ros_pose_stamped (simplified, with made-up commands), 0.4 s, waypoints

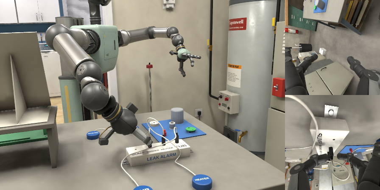R 500 -676 62, 46 50 -74, -70 71 5, 21, tips 0 -20 128, 23 102 129, 0 18 131, -23 102 129. L 574 123 180, 33 -62 -71, -54 50 -68, 80, tips 0 50 145, 23 -103 129, 0 -48 146, -23 -103 129. Base. Camera 695 -1408 391, -25 94 -23, 97 25 -4
right_pose: {position: {x: 0.4998, y: -0.6760, z: 0.0617}, orientation: {x: -0.345, y: 0.866, z: 0.158, w: 0.326}}
right_gripper: {position: 0.0208}
right_thumb: {thumb_x: 0.0000, thumb_y: -0.0201, thumb_z: 0.1285}
right_index: {index_x: 0.0230, index_y: 0.1024, index_z: 0.1293}
right_middle: {middle_x: 0.0000, middle_y: 0.0184, middle_z: 0.1305}
right_ring: {ring_x: -0.0230, ring_y: 0.1023, ring_z: 0.1290}
left_pose: {position: {x: 0.5735, y: 0.1233, z: 0.1805}, orientation: {x: -0.330, y: 0.865, z: -0.377, w: 0.046}}
left_gripper: {position: 0.0795}
left_thumb: {thumb_x: 0.0000, thumb_y: 0.0496, thumb_z: 0.1447}
left_index: {index_x: 0.0230, index_y: -0.1027, index_z: 0.1289}
left_middle: {middle_x: 0.0000, middle_y: -0.0476, middle_z: 0.1464}
left_ring: {ring_x: -0.0230, ring_y: -0.1026, ring_z: 0.1293}
base: {forward: 0.0000, left: 0.0000, turn_left: 0.000}

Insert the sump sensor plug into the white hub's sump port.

right_pose: {position: {x: 0.4542, y: -0.6692, z: 0.1008}, orientation: {x: -0.173, y: 0.919, z: 0.270, w: 0.231}}
right_gripper: {position: 0.0217}
right_thumb: {thumb_x: 0.0000, thumb_y: -0.0207, thumb_z: 0.1284}
right_middle: {middle_x: 0.0000, middle_y: 0.0190, middle_z: 0.1305}
right_ring: {ring_x: -0.0230, ring_y: 0.1024, ring_z: 0.1289}
left_pose: {position: {x: 0.5732, y: 0.1234, z: 0.1806}, orientation: {x: -0.330, y: 0.864, z: -0.377, w: 0.046}}
left_gripper: {position: 0.0800}
left_thumb: {thumb_x: 0.0000, thumb_y: 0.0496, thumb_z: 0.1446}
left_index: {index_x: 0.0230, index_y: -0.1031, index_z: 0.1289}
left_middle: {middle_x: 0.0000, middle_y: -0.0472, middle_z: 0.1468}
left_ring: {ring_x: -0.0230, ring_y: -0.1023, ring_z: 0.1296}
